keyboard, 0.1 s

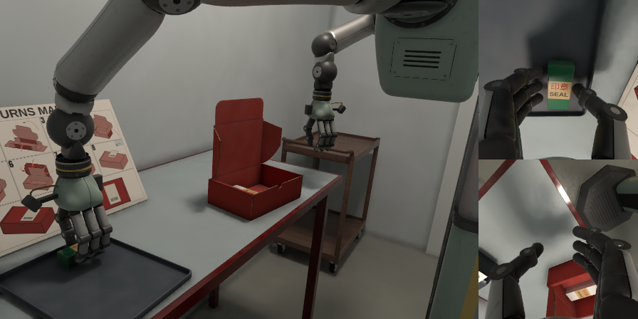R 273 267 1171, 1 100 0, 45 0 -89, 43, tips 0 -31 145, 23 29 147, 0 29 147, -23 29 147. L -287 373 632, 1 100 1, -82 0 57, 43, tips 0 30 144, 23 -31 147, 0 -30 146, -23 -30 146. Base. Camera 407, 2 28 96, 100 -6 0

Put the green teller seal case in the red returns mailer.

R> x1 L> thumb 0 3 0 middle 0 0 1 ring 0 0 1
